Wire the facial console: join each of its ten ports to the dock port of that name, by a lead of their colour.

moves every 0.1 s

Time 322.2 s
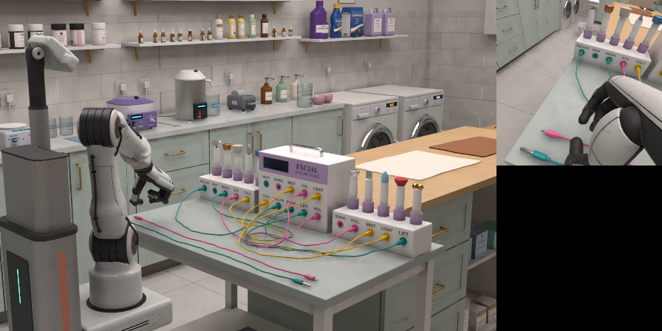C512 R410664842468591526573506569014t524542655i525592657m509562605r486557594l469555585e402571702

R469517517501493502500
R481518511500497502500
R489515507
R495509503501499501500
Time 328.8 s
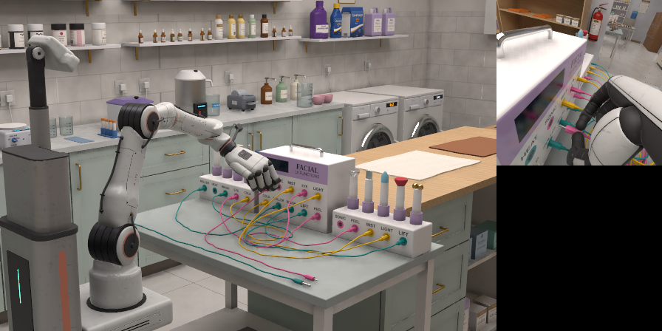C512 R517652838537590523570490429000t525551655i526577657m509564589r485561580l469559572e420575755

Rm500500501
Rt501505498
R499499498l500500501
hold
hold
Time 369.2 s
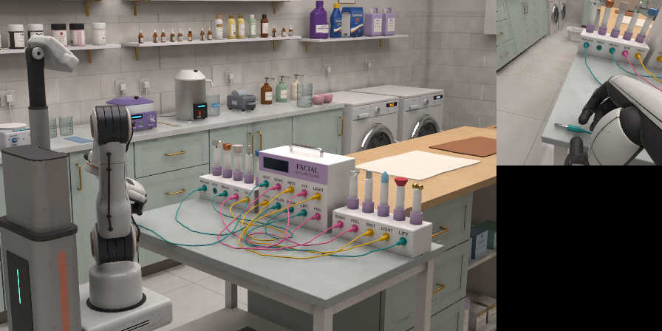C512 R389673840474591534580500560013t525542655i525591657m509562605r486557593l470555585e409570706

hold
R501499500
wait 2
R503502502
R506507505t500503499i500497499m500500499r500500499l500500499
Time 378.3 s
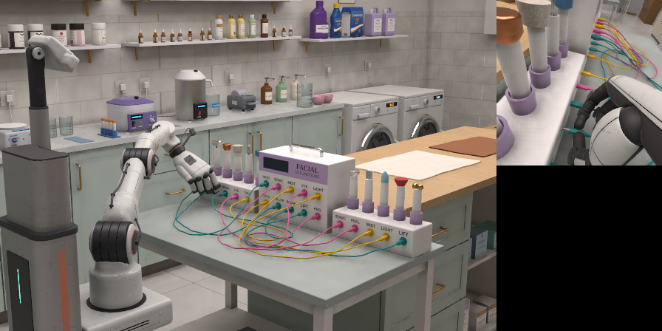C512 R462672902528592528563505423000t524551655i529578658m509564589r485561580l468560572e411618804

R498500497t500498500i501503500
R494500494t500497499i500503500
R489500490t500501500i497499500m499498516r500496514l502496512
R490499490i496494499
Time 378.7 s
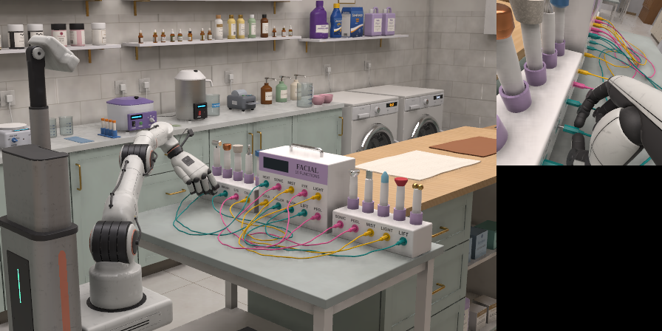C512 R460672900528592529563505423001t524549654i529581658m509562593r486559583l469558575e410613801

R492499492t501501500
Rt501502500i499499499
Rt500505499i500498498m500500499r500501499l500500499
R500499498t500506499i500497498m500500496r500501496l500501497
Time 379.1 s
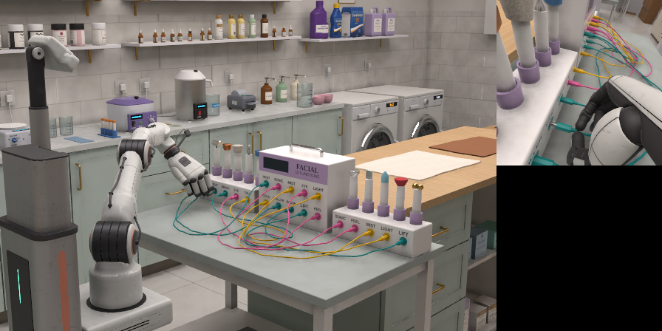C512 R458672899528592529563505423000t525553654i527576656m508562605r486557593l470556584e409610800

R500499498t500505498i500496498m500500495r500500496l501500496
Rt500502499i500498499m500500496r500500496l501501496
Rt500502499i500498499m500500496r500501496
R502498501i500497499m500500496r500501496l500501497
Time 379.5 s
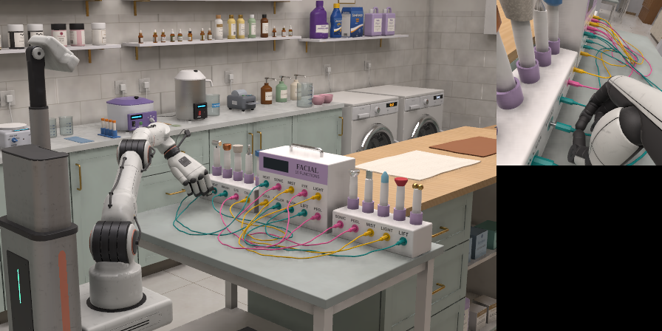C512 R458672899528592528563505423000t525555654i527575655m509562599r486558588l470557579e409610800

R505497503m500500496r500501496l500501497
R507497504t501503499m500500496l500501497
R507499504i501496498m500501496r500501497l500501497
R507499505t502505498i501495498r500501497
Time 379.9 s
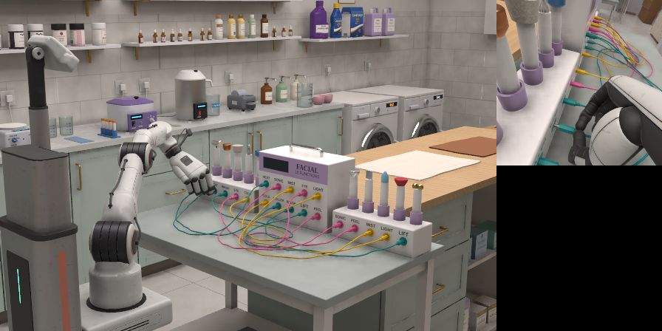C512 R459672900527592528563505423000t524555654i526576656m509562593r486559583l469558575e409613801

R509499506m500501498r500502498
R510500506t501506497i501493497
R509499505
R507500503t502507497i502492496
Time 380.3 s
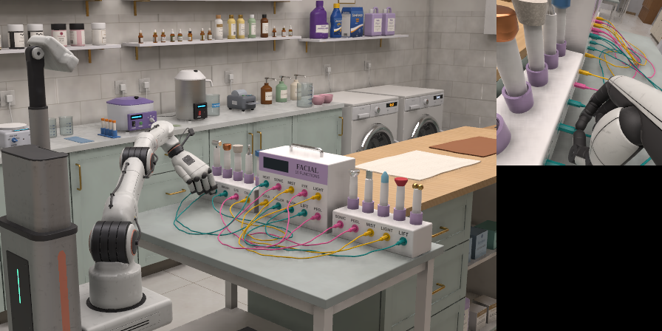C512 R461672902527592528563505422000t523555654i526576656m509563591r486560582l469559574e410618803

Rt502507497m500500499r499501499
Rt502508497i502491496m500501499l500501499
R507499503
hold
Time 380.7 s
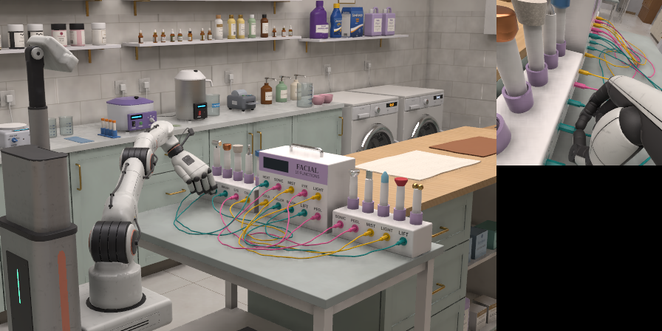C512 R461672902527592528563505422000t524556654i527577657m509564590r485561581l469559573e410618804

Rt502507496m500500499r500500498l501500499
R507500502t501505497i501492496r500500499l500500499
R503500499t500502499i500497499l501500500
R499499496t500499500i500501500m500500501r500500501l500500501
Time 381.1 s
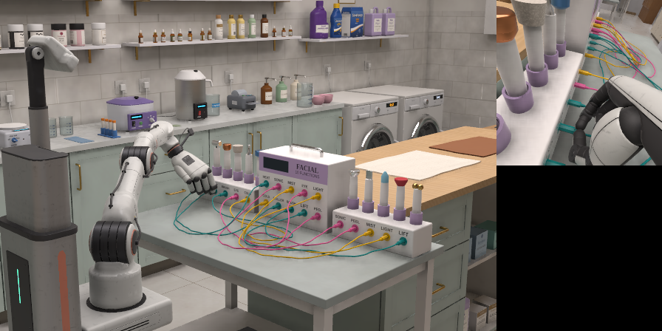C512 R461671902528592529563505423000t523556654i526576656m509564589r486561580l469560573e410617803

R497500495t500499500i500502500
R496498495i500501500
R495491494t500499500i500501500
R493483491t500496500i499505500m500500503r500499502l501498503
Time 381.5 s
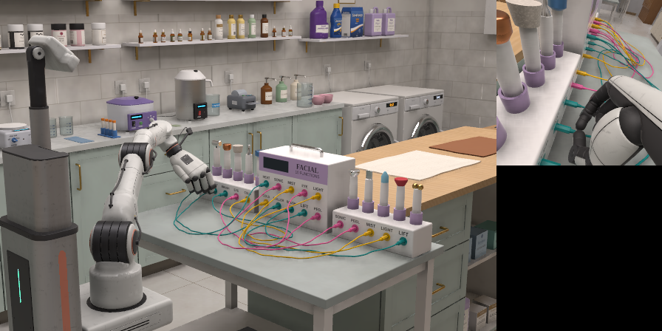C512 R459670900528592529563505423000t523554654i526578656m509564591r486560581l468559574e410613801

R490476487t501490500i499510500m500502506r500498506
R486470484t500486500i498514500m500498509r500499504l502496505
R483467478499499500500t500483501i498516500m500500506r500496505l501498505
R480465473499498499500t499489501m500497507r500497505l501498504
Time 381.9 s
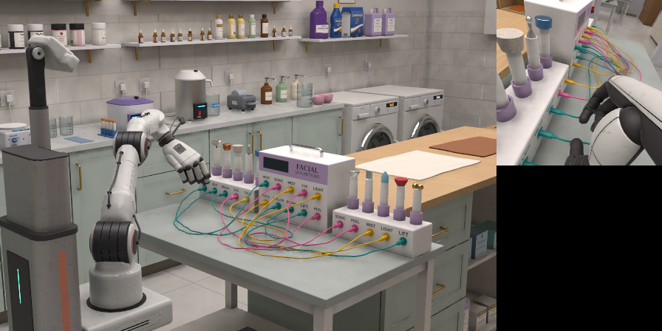C512 R453657893528592529564505424021t524537655i524596656m509563600r486557588l469555580e407603794

R478465470m500499506r500498505
R477465470499498499500t500499500l501500503
R479466471499498499500r500501502
R479467471499498499500r500501502
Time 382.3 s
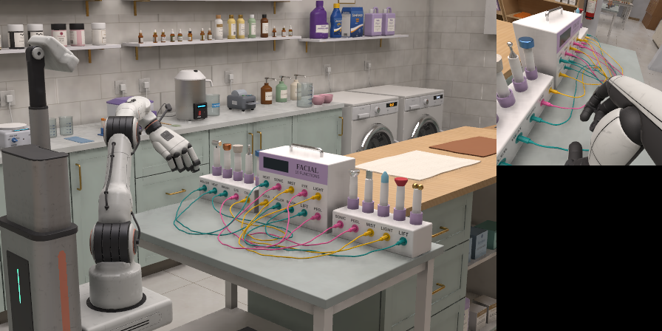C512 R444644882528591530567504426025t523534655i524599656m509562605r486556592l470555583e403589781

R481471474499499499500r500501502l500500502
R485477479499500499500
R489483484499500499500
R492488488
